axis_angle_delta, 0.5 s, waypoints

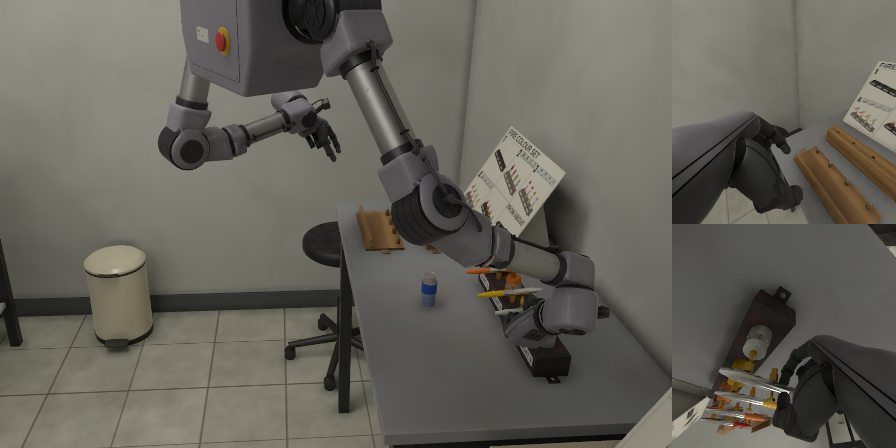R 371 -398 123, 51 86 -4, -23 9 -97, 1, tips 15 34 108, 22 54 109, 5 45 63, -12 43 55, -28 40 51. L 388 301 253, 36 -30 -88, -64 -77 0, 28, tips 15 -17 125, 23 -76 126, 5 -43 74, -11 -40 66, -27 -38 59. Base. Camera -587 -1111 826, 52 75 -42, 82 -57 1

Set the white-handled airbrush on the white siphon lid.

right position: -0.1 0.0 -0.1; rotation: 0.93 0.34 0.16 2.9; gripper: 0.0; thumb: 0.2 0.8 -0.3; index: -0.1 -0.7 -0.4; middle: 0.0 0.0 0.0; ring: 0.0 0.0 0.0; little: 0.0 0.0 0.0
left gripper: 2.8; thumb: 0.0 0.0 0.0; index: 0.0 0.0 0.0; middle: 0.0 0.0 -0.1; ring: 0.0 0.0 0.0; little: 0.0 0.0 0.0
base: 0.0 0.0 0.0
